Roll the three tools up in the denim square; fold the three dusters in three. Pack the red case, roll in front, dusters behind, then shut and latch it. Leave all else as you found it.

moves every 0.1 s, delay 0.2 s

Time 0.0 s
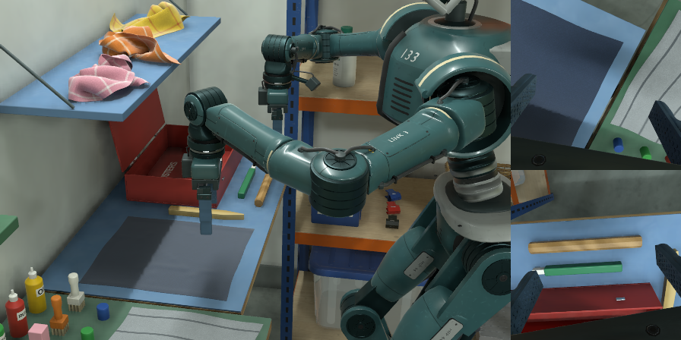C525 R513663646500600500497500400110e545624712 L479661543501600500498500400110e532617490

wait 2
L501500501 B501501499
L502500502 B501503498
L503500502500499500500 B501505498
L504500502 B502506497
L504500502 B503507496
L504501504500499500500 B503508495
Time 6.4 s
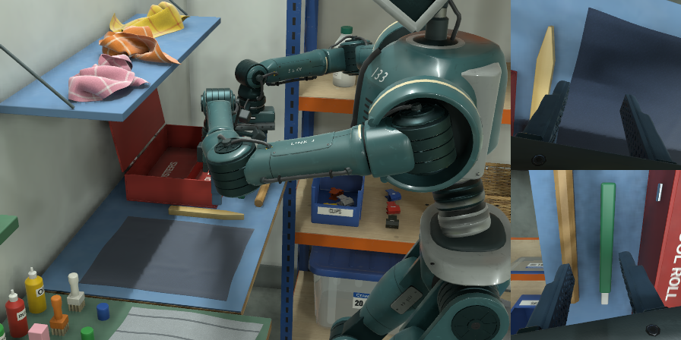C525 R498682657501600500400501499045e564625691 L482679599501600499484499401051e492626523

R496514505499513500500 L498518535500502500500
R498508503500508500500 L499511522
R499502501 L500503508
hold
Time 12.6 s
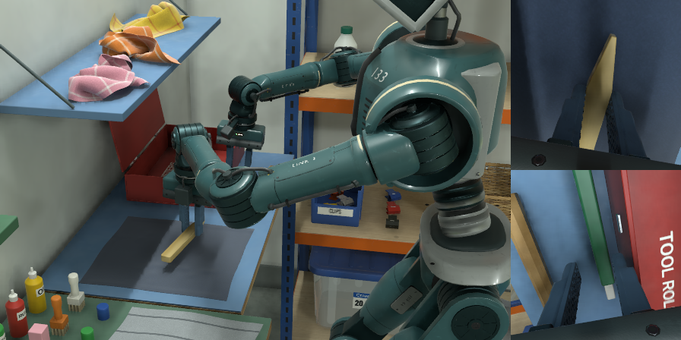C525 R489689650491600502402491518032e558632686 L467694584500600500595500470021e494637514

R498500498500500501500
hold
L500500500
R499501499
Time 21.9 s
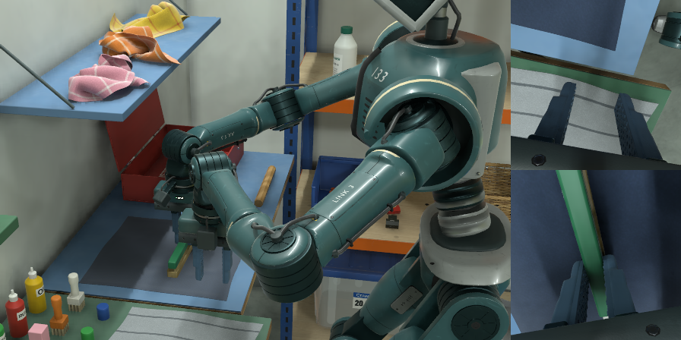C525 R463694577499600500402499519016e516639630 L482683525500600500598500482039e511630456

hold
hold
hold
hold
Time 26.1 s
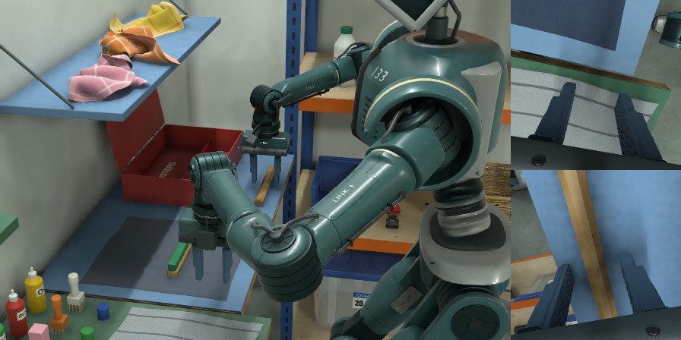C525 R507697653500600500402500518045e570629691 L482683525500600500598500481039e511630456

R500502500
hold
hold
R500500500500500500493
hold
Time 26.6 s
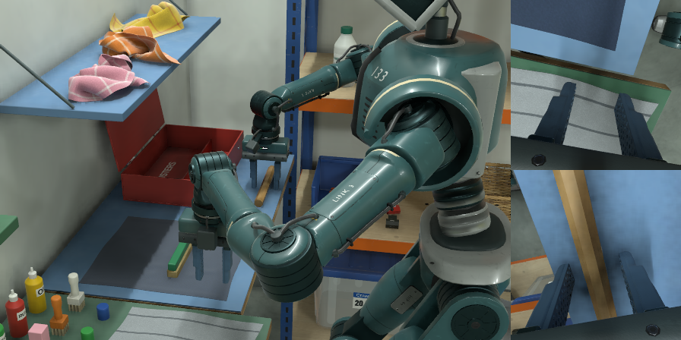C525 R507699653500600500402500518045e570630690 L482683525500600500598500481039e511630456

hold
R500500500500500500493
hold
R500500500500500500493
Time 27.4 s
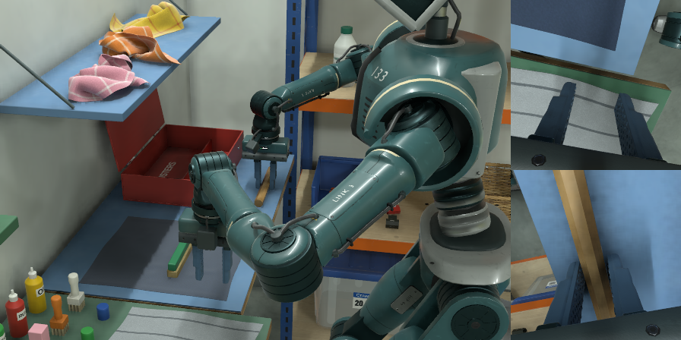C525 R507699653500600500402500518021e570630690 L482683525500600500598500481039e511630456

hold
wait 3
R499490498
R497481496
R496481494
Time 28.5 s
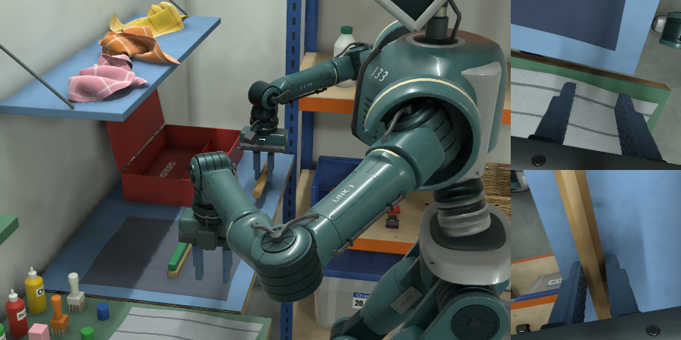C525 R505691650500600500402500518020e567630690 L482683525500600500598500482039e511630456

R487496471
R485496466
R482497462
R481497460
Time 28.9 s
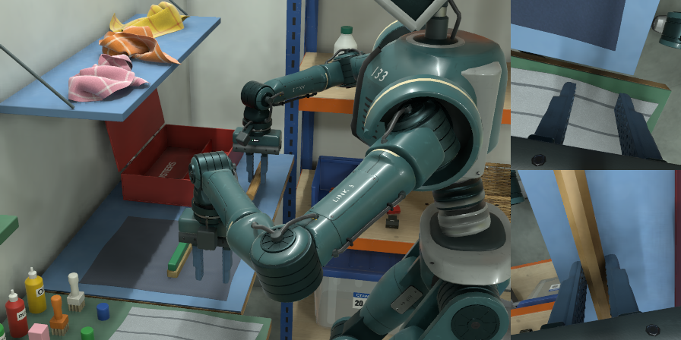C525 R501690640500600500402500518020e560633686 L482683525500600500598500482039e511630456

R481497458
R481498457
R481499458
R482499459
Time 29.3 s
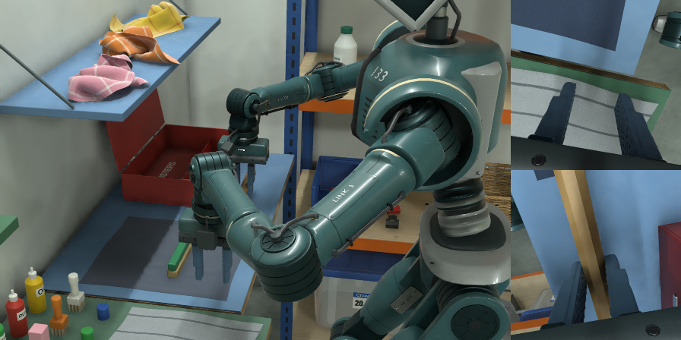C525 R493688623500600500402500518020e545639676 L482683525500600500598500481039e511630456

R483499461
R483500461
R483501460
R482503459
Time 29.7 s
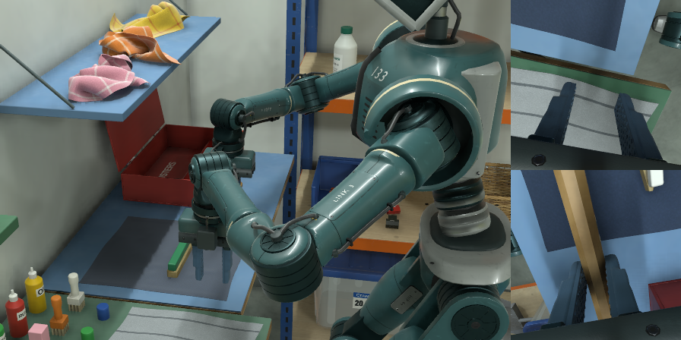C525 R485688604500600500402500518020e532642662 L482683525500600500598500481039e511630456

R482505458
R484506460
R485507465
R488507474
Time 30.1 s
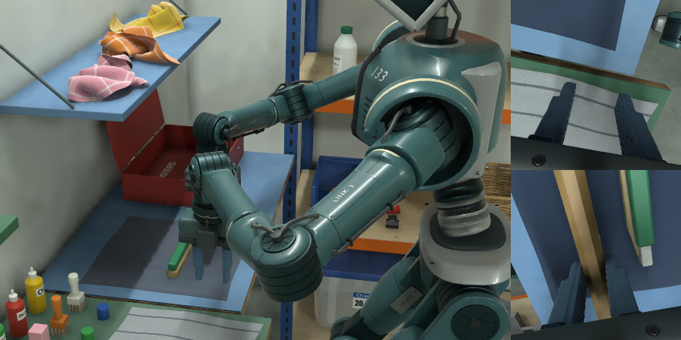C525 R477690586500600500402500518020e522642645 L482683525500600500598500482039e511630456

R492507482
R496508491e500505489
R498509497
R499510499
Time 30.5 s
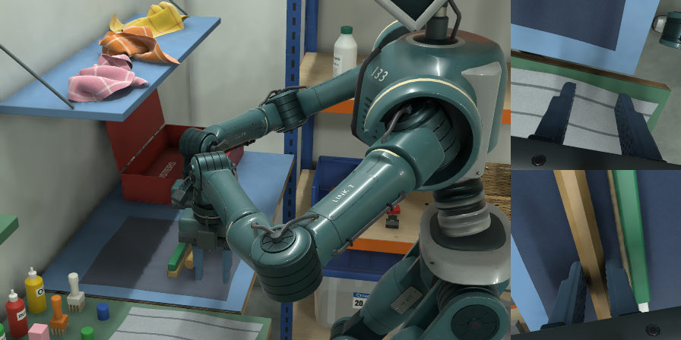C525 R472693574500600500402500518020e518642632 L482683525500600500598500481039e511630456

R500510499
R500508500
R500506500
hold
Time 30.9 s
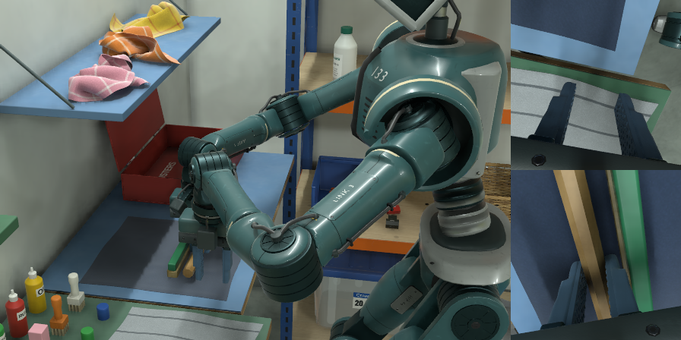C525 R471697573500600500402500518020e519644631 L482683525500600500598500481039e511630456

R500501500500500500510
R500500500500500500508
hold
hold
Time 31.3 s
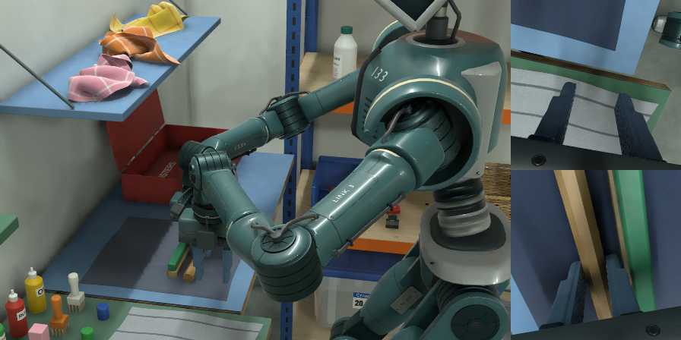C525 R471699573500600500402500518025e519644631 L482683525500600500598500481039e511630456

hold
hold
R500488501
R500478501
R501479502
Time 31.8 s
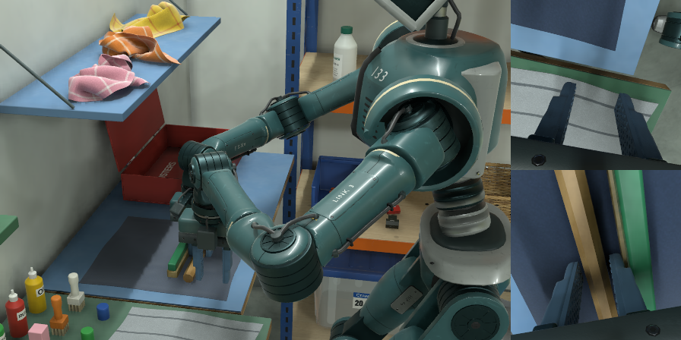C525 R472698573500600500402500518028e519644631 L482683525500600500598500482039e511630456

R503486504 L500500500500500500497
R509492510 L500502504500500500497
R515498515500500500503 L501505508500500500496
R522501523 L501508513
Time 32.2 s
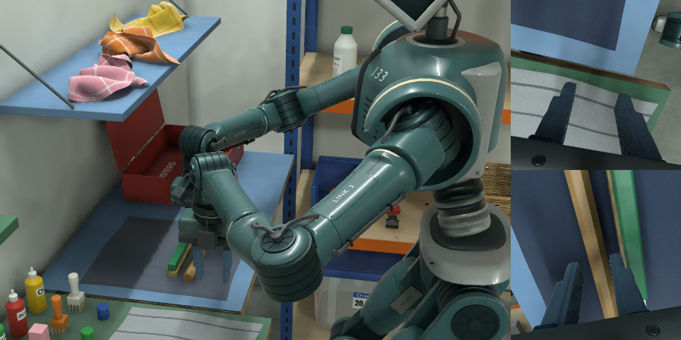C525 R472690574500600499402500518028e518641633 L482683525500600500598500482036e511630456

R527501528500500500505 L501510517500500500497
R526500528 L502511519
R522500524e517506525 L502511517
R517502518 L501511514
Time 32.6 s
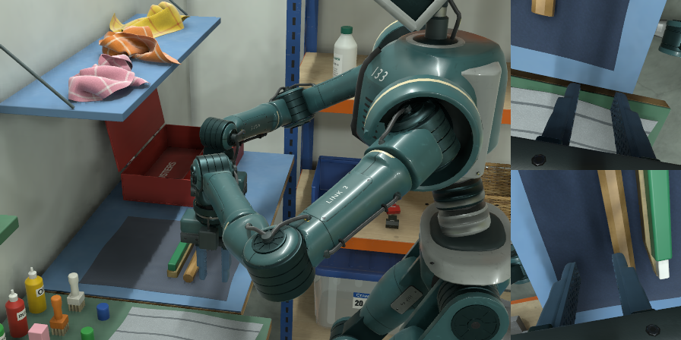C525 R482690585499600499402499518033e523643645 L482687531500600500598500481032e509633460

R513504513 L501511512
R510507510 L501511511
R508510509 L500511511
R506512506 L500511510
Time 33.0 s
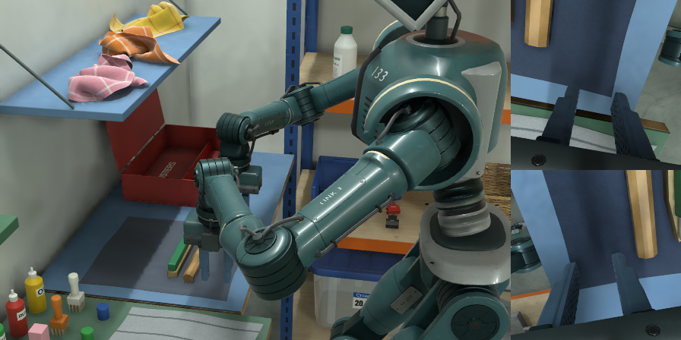C525 R490692593499600499402499518033e530646656 L483692538500600500598500481032e506637467

R504512504 L500510509500500501500
R501507502 L500506505
R500502501 L500502501
hold
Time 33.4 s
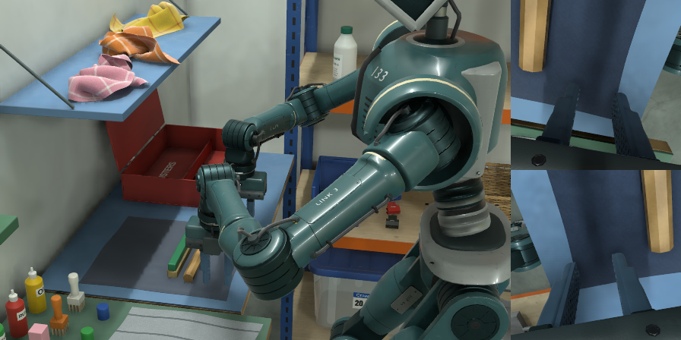C525 R492696595499600500402499518033e533647658 L483696542500600500598500482032e505639470

hold
R499504500 L500504500
R498507500 L499507500
R499508500 L498507500
R499506500 L498505501
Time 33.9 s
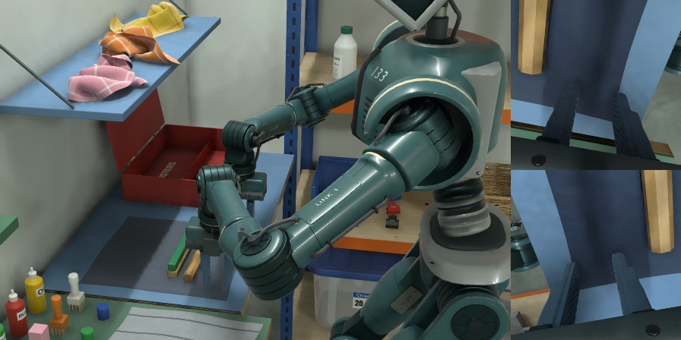C525 R491697595499600500402499518033e533647658 L483697541499600500598501482032e505639470

R499505500 L500504501
R500504500 L500504500
R500503500 L500503499
R500502500 L500503499
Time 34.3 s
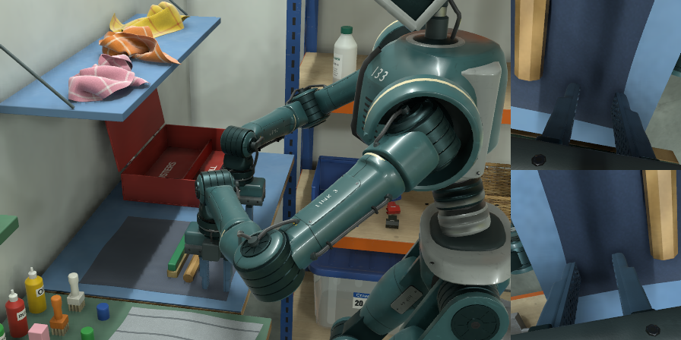C525 R491700595500600500402500518033e533648657 L482700542500600500598500481032e506640470

hold
hold
R500502500500500500494 L500503500500500500495
hold
hold
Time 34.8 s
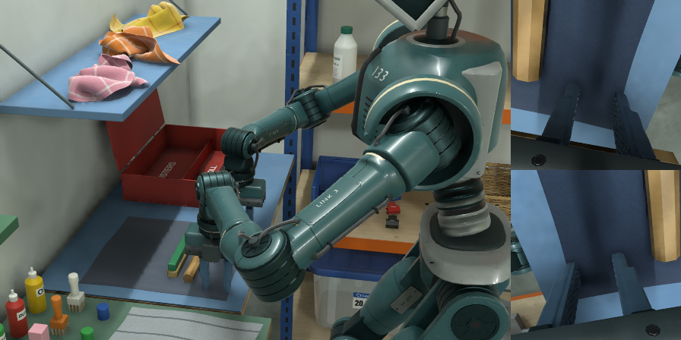C525 R491700595499600500402499518032e533648657 L482700542500600500598500481032e506640470

L499503499
R499502500500500500495 L499503499500500500494
hold
hold
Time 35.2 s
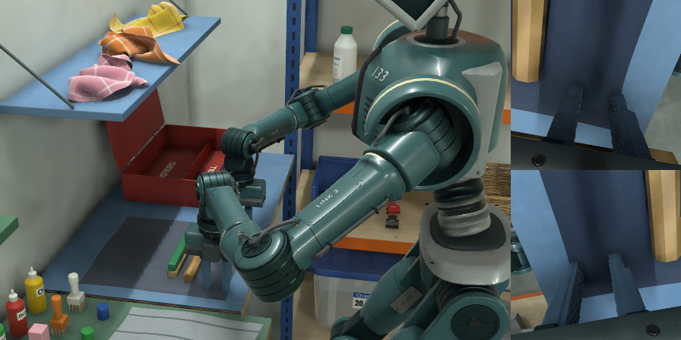C525 R491700595500600500402500518023e533648657 L482700542500600500598500481023e506641471

hold
R499502500500500500495 L500503499500500500495
hold
R500502501500500500497
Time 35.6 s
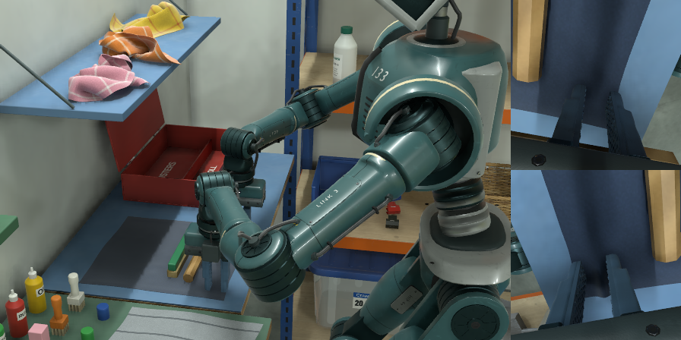C525 R491700595500600500402500518018e533648657 L482700542500600500598500481017e506641471

hold
hold
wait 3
R500502500500500500503
hold
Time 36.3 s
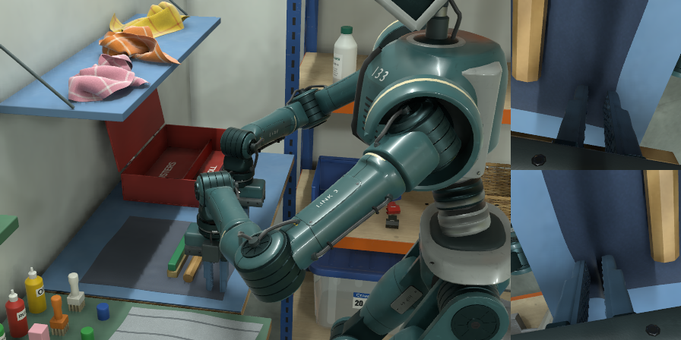C525 R491700595500600499402500518014e533648657 L482700542500600500598500481016e506641470

R500502500501500500497
hold
R500502500500500500500
hold
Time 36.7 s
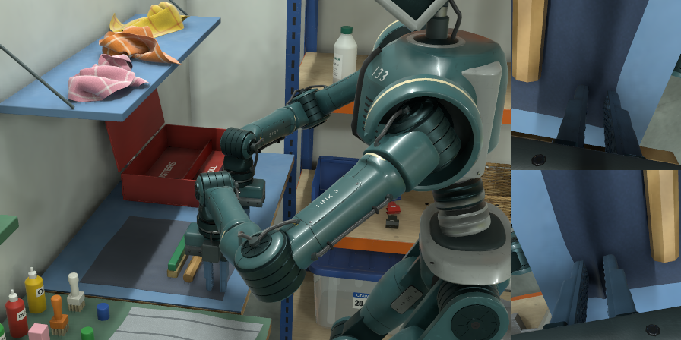C525 R491700595500600500402500518014e533648657 L482700542500600500598500481016e506641470

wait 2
R500502501500500500503
hold
R500502500500500500497
hold
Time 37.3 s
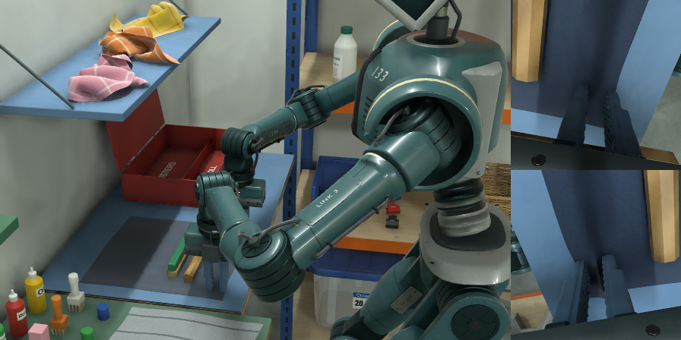C525 R491700595499600500402499518017e533648657 L482700542500600500598500481016e506641470

hold
hold
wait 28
R500502500500500500497 L500503499499500500495
hold
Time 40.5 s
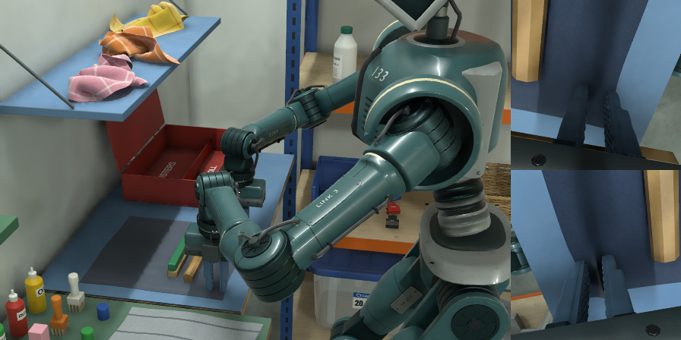C525 R491700595499600500402499518014e533648657 L482700542500600500598500481016e506641470

L499503499500500501495
R500502500500500499497
L500503499
R500502501500500500503
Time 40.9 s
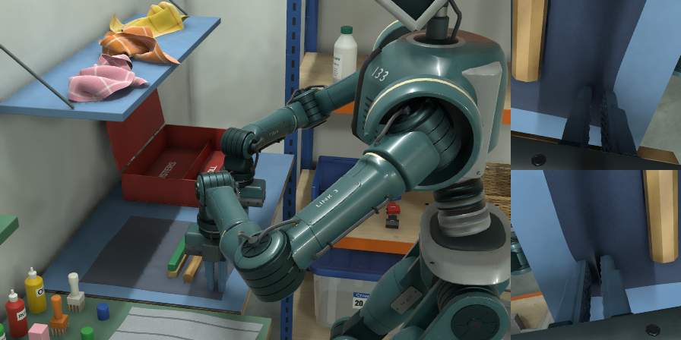C525 R491700595499600499402499518008e533648657 L482700542499600500598501481011e506641471

hold
hold
R500502500500500500497 L500503499500500500497
hold
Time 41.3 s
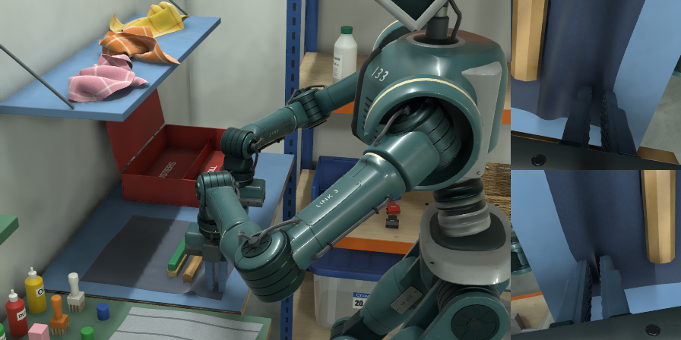C525 R491700595500600499402500518010e533648657 L482700542499600500598501481011e506641470

L499503499500500500497
hold
L500503499499499500508
hold
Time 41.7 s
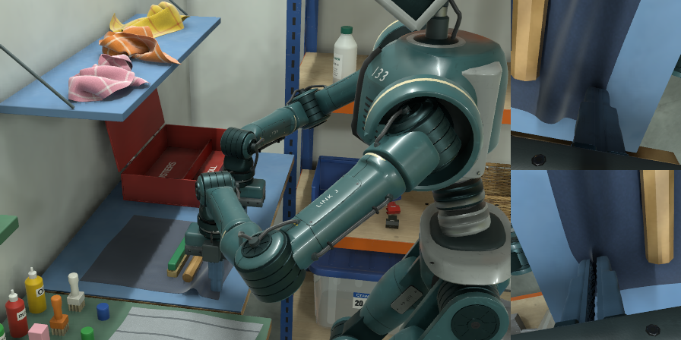C525 R491700595499600499402500518005e533648657 L482700542499600500598501481000e506641470

L500503500500500500500
hold
L500503499500500500497
hold
hold
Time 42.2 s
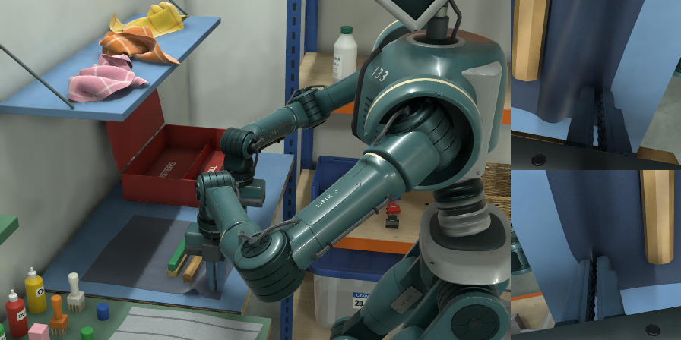C525 R491700595499600499402500518005e533648657 L482700542499600500598501482006e506641471

L500503499500500499508
hold
hold
R500502501501500500495 L501503499499500500495
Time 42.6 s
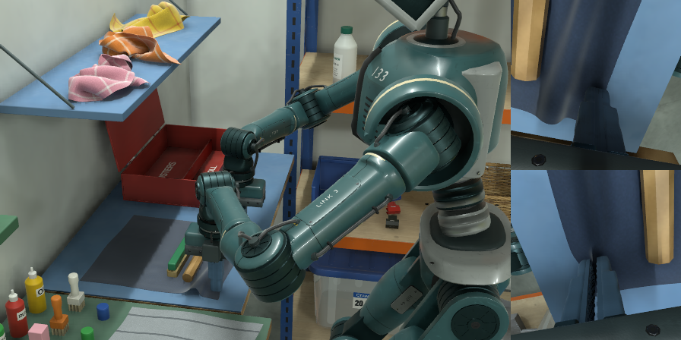C525 R491700595499600499402500518005e533648657 L482700542500600500598500481002e506641470

hold
L500503499500500500500
hold
hold
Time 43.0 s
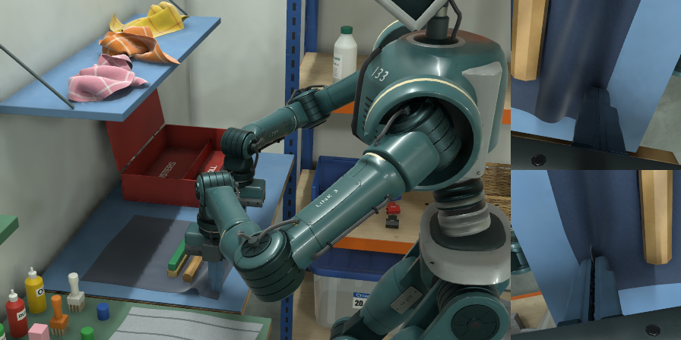C525 R491700595499600500402499518002e533648657 L482700542500600500598500481000e506641471

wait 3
L500500499
L500497499
L500495500
L499494500500500500512
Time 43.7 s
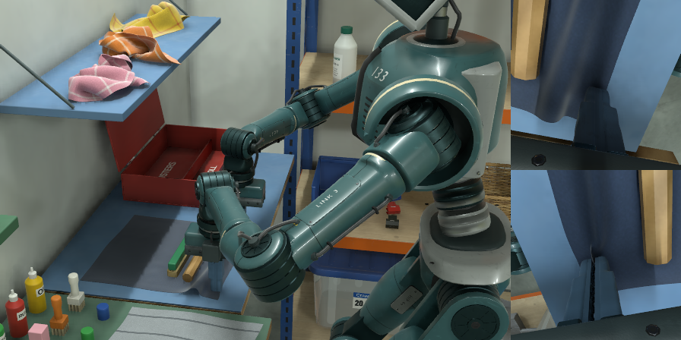C525 R491700595499600500402499518002e533648657 L482700542500600500598500481000e506640470

L499495500
L499497500500500500524
L498499501
L497499501500500500520
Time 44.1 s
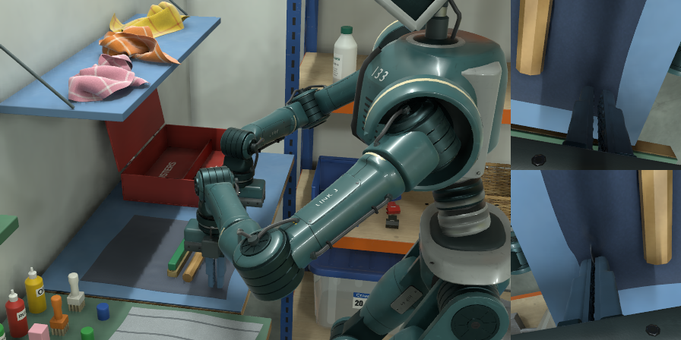C525 R491700595499600500402499518002e533648657 L482697542500600500598500481011e505640470

L496499501
L496499501
hold
hold
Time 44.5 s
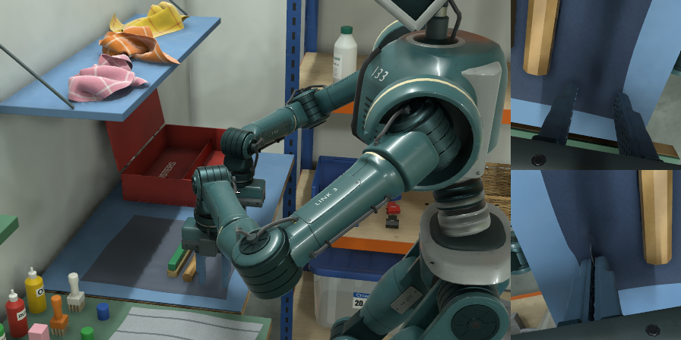C525 R491700595499600500402499518002e533648657 L481697542500600500598500482036e505639471

hold
L500504500
L500507500
L500507500500500499500
L500505500
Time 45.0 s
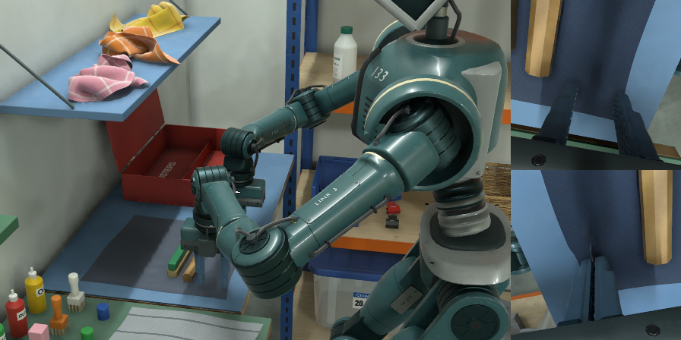C525 R491700595499600500402499518002e533648657 L480698542500600500598500481036e505639471

L500504500
L500504500
L500503500
L500503500
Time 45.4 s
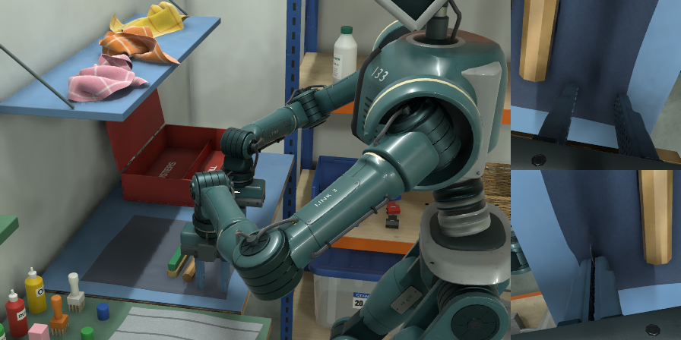C525 R491700595499600500402499518002e533648657 L481700542501600500598499481036e505640471

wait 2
L500503500500500500490
L500503500500500500490
L500503500500500500490
L499503500500500500490
L499503500500500500490
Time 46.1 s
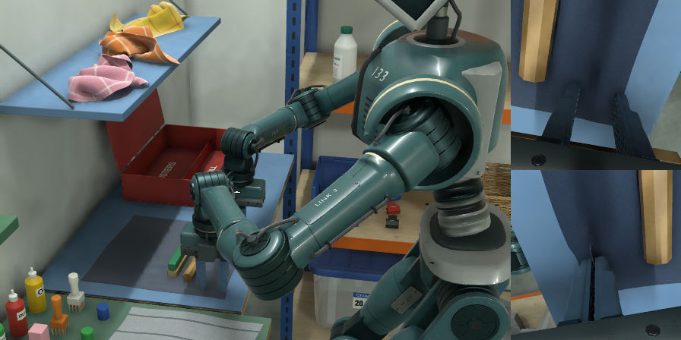C525 R491700595499600500402499518002e533648657 L481700542501600500598499481027e505640471

L500503499500499500491
L500503499500499500492
hold
L500503500499500500495
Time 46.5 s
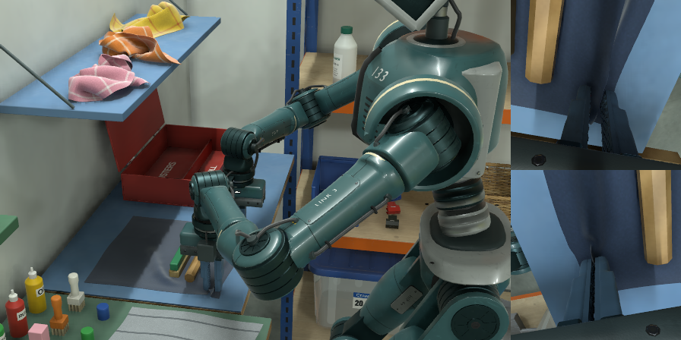C525 R491700595499600500402499518002e533648657 L480700542501600500598499482008e505640471

hold
L500503499
hold
hold
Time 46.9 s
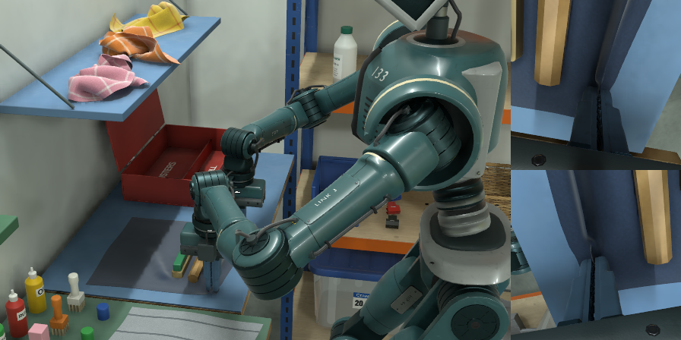C525 R491700595499600500402499518002e533648657 L480700542501600500598499482002e505640472

hold
R500496500500500498500 L499498499500500499500
R499490501 L498492500
R497486501499500498500 L496488501500500499500
R497486501499500497500 L496488501500500498500
R495487501500500496500 L495489501499500496500
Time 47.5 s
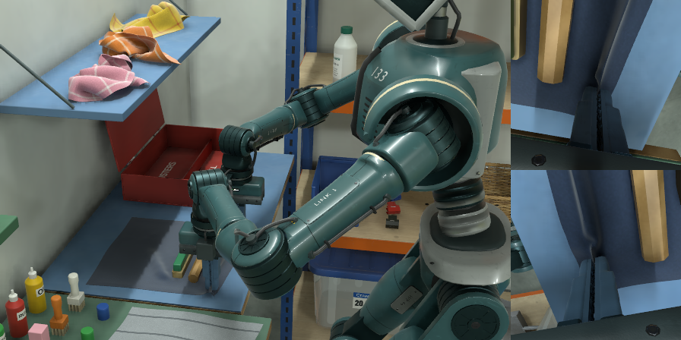C525 R491698595501600500402501518002e532647657 L480698542502600500598498482002e505640472

R493487501500500495500 L493488501499500495500
R490487502499500494500 L491488501499500494500
R489488502499500494500 L490489502498500494500
R487491502499500494500 L489491502498500494500
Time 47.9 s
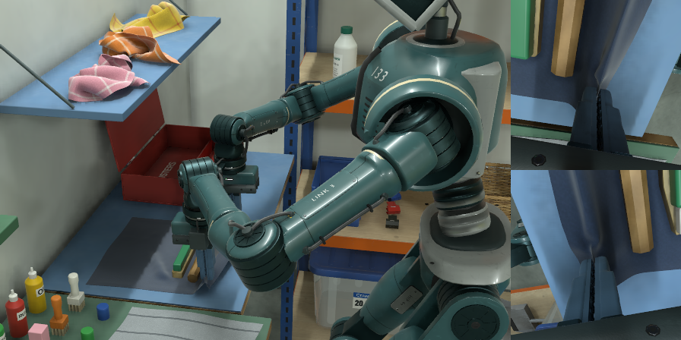C525 R488692596507600499402507518002e530645656 L478693543507600499598493482002e502638474

R486494503499500494500 L489494502499500494500
R486496503498500494500e488487493 L488496503499500494500
R485498503499500493500e488486492 L486498502498500493500
R483499503499500493500 L485499503498500493500
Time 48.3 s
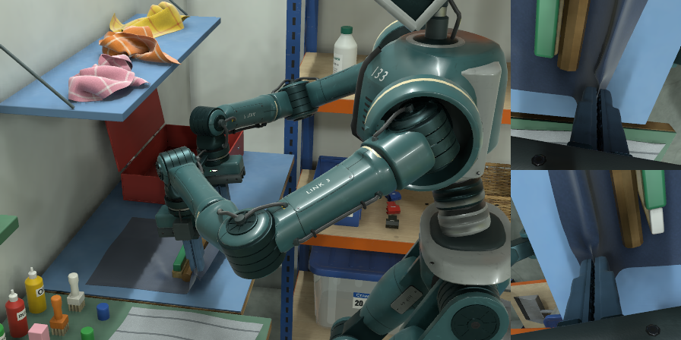C525 R483688597516599497403517518002e525641652 L473689543517599497597483482002e499635479

R482500503499500493500 L485500503499500493500
R483500504499500493500 L486500502499500493500
R484500503498500493500 L487500502498500493500
R486501503499500493500 L488500502498500494500
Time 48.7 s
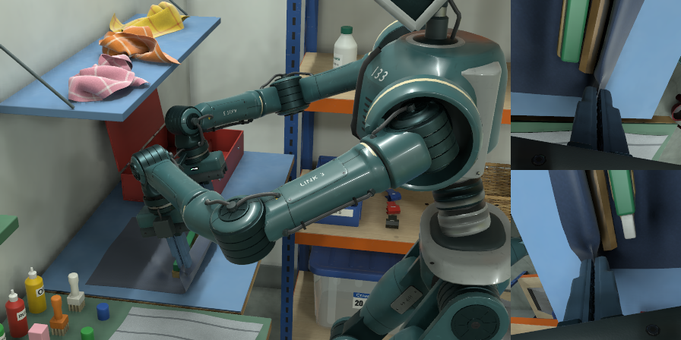C525 R476687598527596495405528518002e520636647 L467689545528596495594472482002e496634487

R488501502499500494500 L489501502499500495500
R489503502499500495500 L491502501499500494500
R489505502499500495500 L492503501498500494500
R490506502499500494500 L493504502499500495500
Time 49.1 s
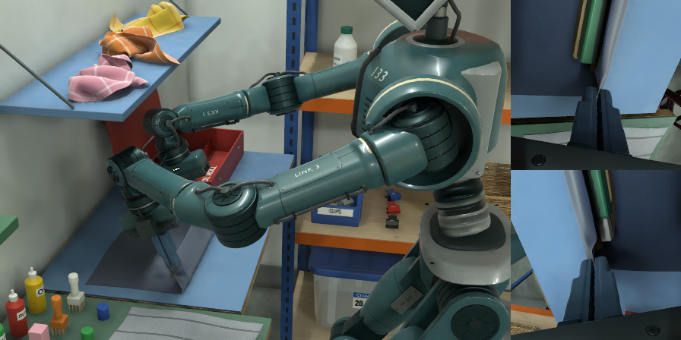C525 R470687599537592493409538517002e515633638 L461689545537593493591462483002e493632495

R493506501500500495500 L494504501499500495500
R497503501500500497500 L497503500
R499501501
L500500500
